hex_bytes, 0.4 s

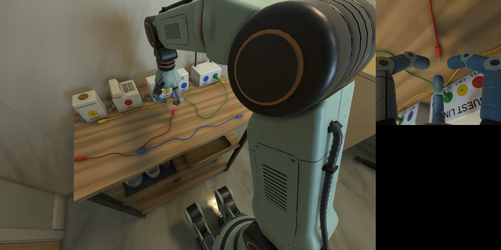R -71 381 435, 1 100 -1, -71 1 70, 30, tips 0 -23 133, 20 12 132, -20 11 133. Base. Camera 460, 0 78 63, 100 0 0

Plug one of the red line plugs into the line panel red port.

80082681F8017F5473C9E800800800800800800800800800800800800
